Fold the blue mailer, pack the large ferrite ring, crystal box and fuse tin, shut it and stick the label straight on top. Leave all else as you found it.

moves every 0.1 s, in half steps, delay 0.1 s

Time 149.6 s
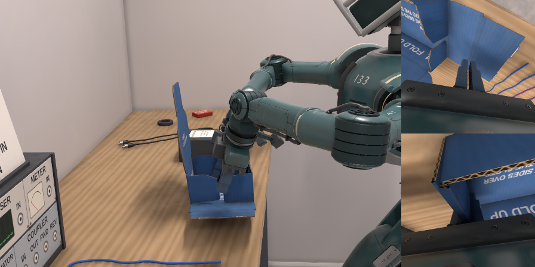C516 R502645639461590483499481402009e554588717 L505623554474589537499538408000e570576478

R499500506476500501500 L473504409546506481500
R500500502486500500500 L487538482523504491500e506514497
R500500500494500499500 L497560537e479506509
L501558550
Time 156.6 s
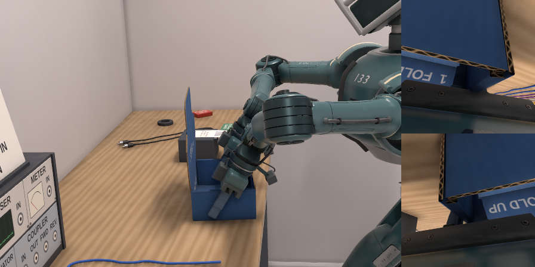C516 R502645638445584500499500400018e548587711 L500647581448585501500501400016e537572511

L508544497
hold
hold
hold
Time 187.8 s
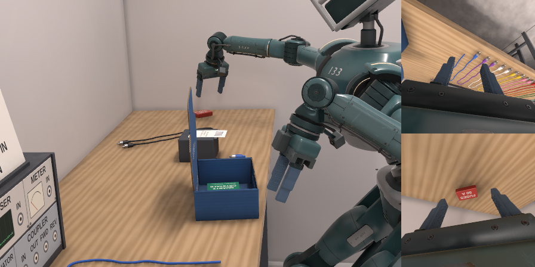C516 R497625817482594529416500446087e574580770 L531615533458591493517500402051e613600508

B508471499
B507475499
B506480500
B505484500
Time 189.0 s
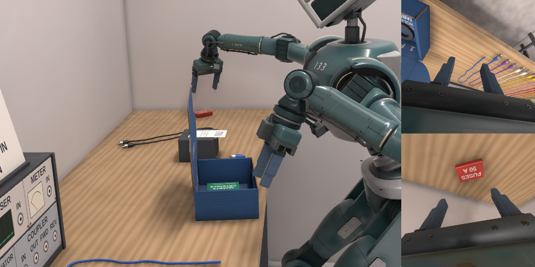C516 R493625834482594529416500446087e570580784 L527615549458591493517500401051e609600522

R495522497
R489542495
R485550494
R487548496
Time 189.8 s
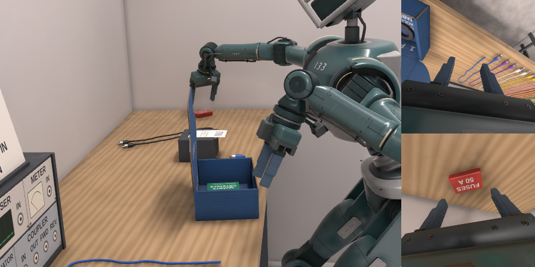C516 R490636832482594529416500446087e568583784 L527615549458591493517500401051e609600522

R498524502
R495548505500498500500
R494558503
R498552502500500500493
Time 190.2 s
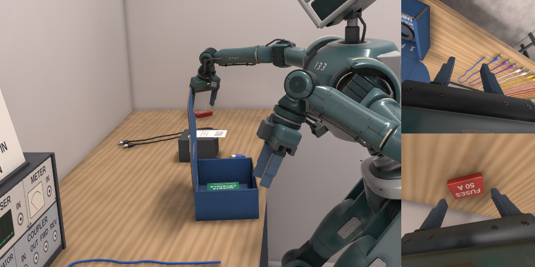C516 R489645833482594529416500446087e566586783 L527615549458591493517500401051e609600522

R500534500
R500516500
R500504500500500500493
hold
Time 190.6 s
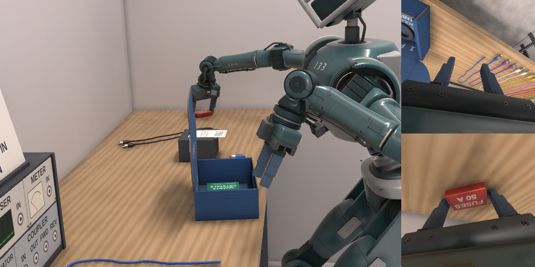C516 R489650833482594529416500446072e565587783 L527615549458591493517500401051e609600522

R500498500500500500493
hold
R500500500
R500500500500500500493
hold
R500500500500500500504
hold
R500496500
R500474500
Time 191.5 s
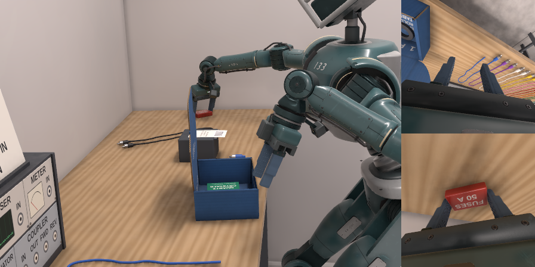C516 R489650833482594529416500446070e565587783 L527615549458591493517500401051e609600522

R500448500
R502426500
R502416498
R502420500
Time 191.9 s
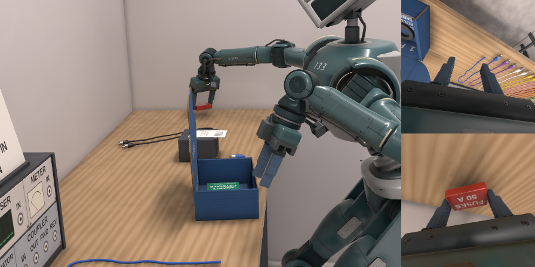C516 R489637833482594529416500446070e567583784 L527615549458591493517500401051e609600522

R500430500
R498460500
R500488500
R500500500
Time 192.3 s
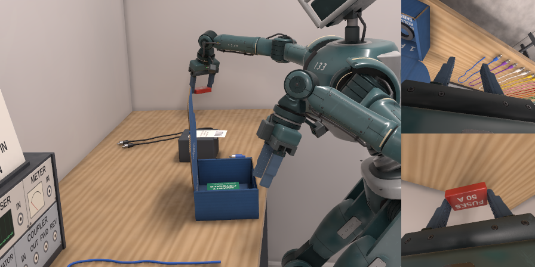C516 R489625833482594529416500446070e566581783 L527615549458591493517500401051e609600522

hold
hold
B499503500
B498508500
B496514500
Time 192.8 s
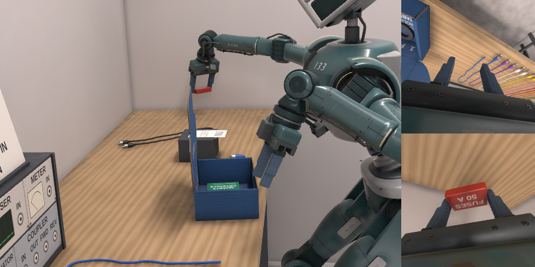C516 R489625832482594529416500446070e567581782 L527615548458591493517500401051e609600521

B495518500
B494523500
B493527500
B491530500
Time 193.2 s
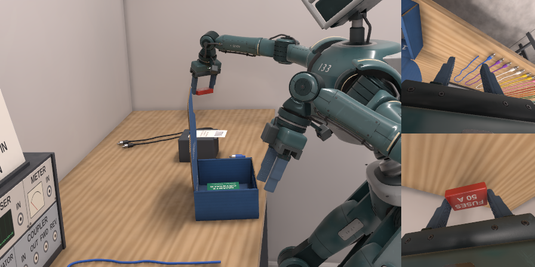C516 R492625823482594529416500446070e569581772 L529615539458591493517500401051e612600511

B490533501
B490535501
B491536500
B491535500
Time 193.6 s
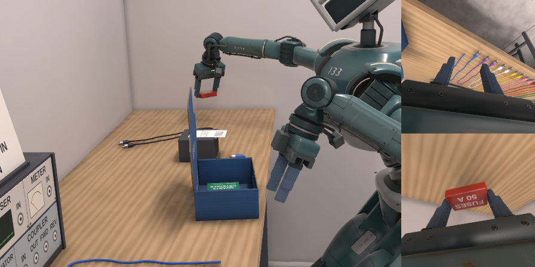C516 R495625808482594529416500446070e573581757 L533615524458591493517500402051e616600496

B490534500
B491533500
B492530500
B492527501
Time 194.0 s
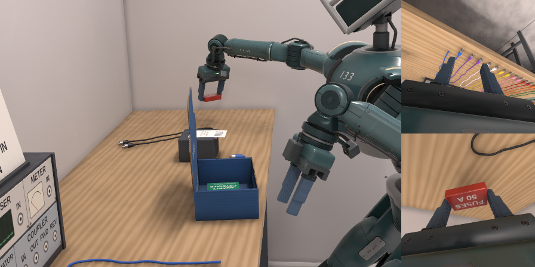C516 R499625793482594529416500446070e577581742 L537615509458591493517500402051e620600481

B493523501
B495519500
B497514500
B498509500
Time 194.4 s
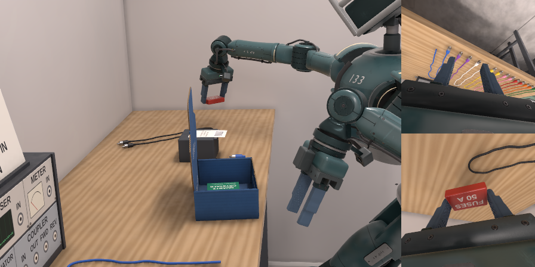C516 R501625783482594529416500446070e579581733 L540615499458591493517500402051e622600472

hold
hold
hold
hold
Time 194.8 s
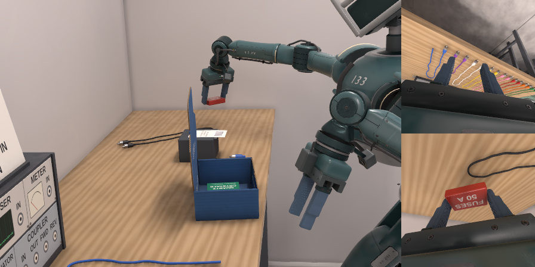C516 R502625782482594529416500446070e579581732 L540615498458591493517500402051e622600472

hold
hold
hold
R503496467500494500500
R506492432500490500500
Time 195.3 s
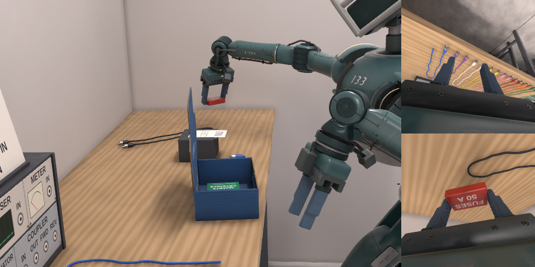C516 R502625781482594529416500445070e581581733 L540615498458591493517500402051e622600472

R509486408500486500500
R510484387500482500500
R512484371500478500500
R513486363498478500500
